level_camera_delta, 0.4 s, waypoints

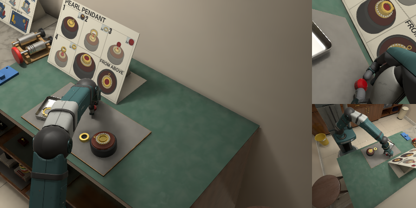R -228 1153 1144, 0 100 0, 10 0 99, 11, tips 17 28 106, 18 63 108, 6 43 74. Camera 1164, 1 70 71, 100 -1 0

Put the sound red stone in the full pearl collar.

R500500500500500500496t500502498i501496499m500500497
